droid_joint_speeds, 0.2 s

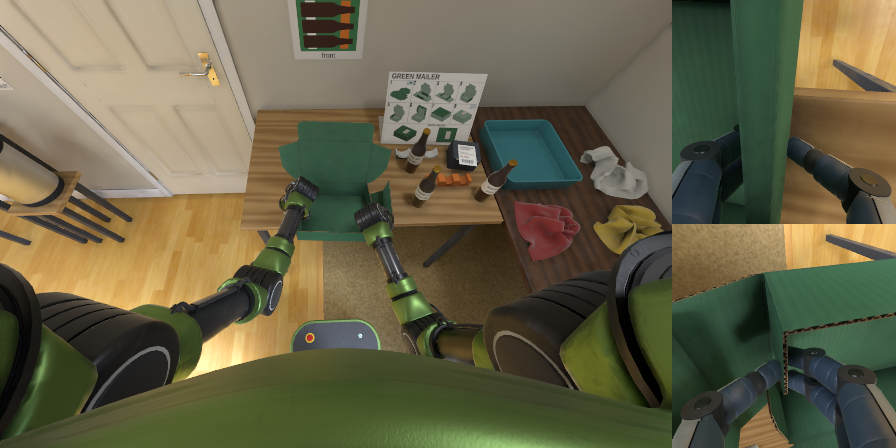R joints -17 -3 96 -34 -83 -61, 527 -130 66, 42 17 -89, 0 98 19, 0, tips 0 -9 144, 12 6 146, -12 6 147. L joints -17 18 67 -35 -86 -71, 583 139 23, 13 -13 -98, 7 99 -12, 3, tips 0 9 142, 12 -11 145, -12 -11 144. Torso joints 725. Base. Camera 96 26 912, 45 -3 -89, -4 -100 2

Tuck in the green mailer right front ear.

[0.00, 0.00, 0.00, 0.00, 0.00, 0.00, 0.99, 0.000, -0.032, 0.009, 0.000, 0.029, 0.009, 0.000, 0.033, 0.009, 0.00, 0.00, 0.00, 0.00, 0.00, 0.00, 1.00, 0.000, 0.000, 0.000, 0.000, 0.000, 0.000, 0.000, 0.000, 0.000, 0.000, 0.000, 0.000, 0.00]
